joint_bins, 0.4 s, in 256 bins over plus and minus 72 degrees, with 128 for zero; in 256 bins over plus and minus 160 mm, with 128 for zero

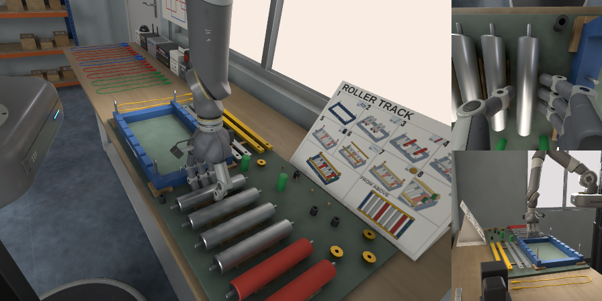R joints 6 48 29 124 -79 36 -37, 466 117 866, 4 -13 -99, -33 93 -14, 43, tips 0 -34 176, 30 32 178, 0 32 178, -30 32 178. Torso joints 871. Base. Camera 341 -391 1363, 24 78 -58, 97 -24 8

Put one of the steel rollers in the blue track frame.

128 128 128 128 128 128 128 63 128 131 128 128 125 128 128 125 128 128 125 128 128 128 128 128
